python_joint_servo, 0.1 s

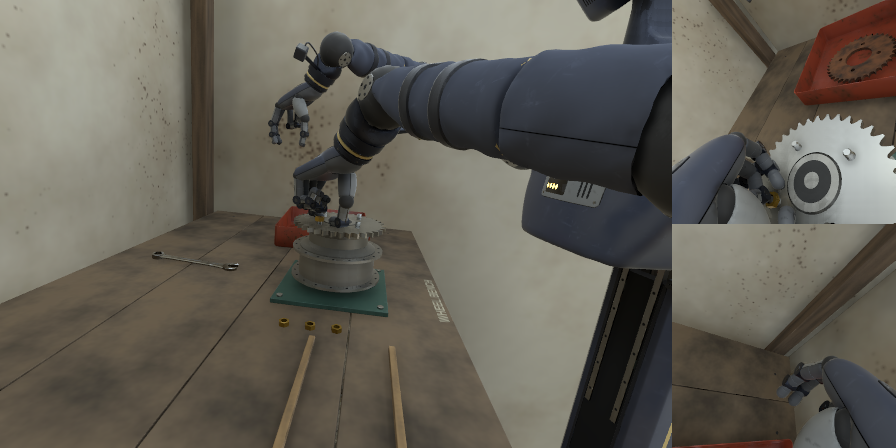R joints 132 49 -122 95 80 -81 78, 594 -336 241, 0 0 -100, 80 -60 0, 61, tips 15 9 124, 24 84 125, 6 85 125, -10 40 66, -21 39 59. L joints 86 31 -82 105 73 -59 23, 522 -16 113, 3 -4 -100, -58 81 -5, 8, tips 17 -31 106, 18 -64 108, 7 -44 74, -10 -41 64, -21 -39 59. Torso joints 635. Base. Camera 572 515 246, -12 -96 -23, -99 11 8
right.servo_j([2.300, 0.859, -2.130, 1.660, 1.393, -1.410, 1.368])
right.gripper.move(0.061)
right.move_thumb(0.015, 0.009, 0.124)
right.move_index(0.024, 0.084, 0.125)
right.move_middle(0.006, 0.085, 0.125)
right.move_ring(-0.010, 0.040, 0.066)
right.move_little(-0.021, 0.039, 0.059)
left.servo_j([1.497, 0.533, -1.426, 1.833, 1.278, -1.038, 0.404])
left.gripper.move(0.008)
left.move_thumb(0.017, -0.031, 0.106)
left.move_index(0.018, -0.064, 0.108)
left.move_middle(0.007, -0.044, 0.074)
left.move_ring(-0.010, -0.041, 0.064)
left.move_little(-0.021, -0.039, 0.059)
torso.move(0.635)
base.move(0.000, 0.000, 0.000)

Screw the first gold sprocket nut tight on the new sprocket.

right.servo_j([2.296, 0.855, -2.130, 1.653, 1.394, -1.408, 1.366])
right.gripper.move(0.060)
right.move_index(0.023, 0.085, 0.125)
right.move_little(-0.021, 0.039, 0.060)
left.servo_j([1.492, 0.499, -1.418, 1.728, 1.314, -1.025, 0.321])
left.gripper.move(0.007)
left.move_index(0.018, -0.062, 0.108)
left.move_ring(-0.010, -0.040, 0.065)
